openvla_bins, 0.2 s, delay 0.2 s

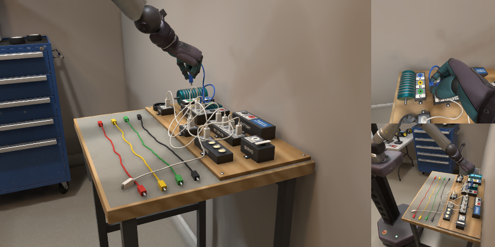R 14 -157 1119, 3 69 73, 100 0 -4, 0, tips 10 38 124, 16 58 126, 7 45 63, -10 43 56, -22 42 51. Base. Camera 1190, -2 -94 -34

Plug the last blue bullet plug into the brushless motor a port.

140 138 144 140 124 127 0 129 129 128 128 128 128 128 128 128 128 128 128 128 128 128 128 128 128
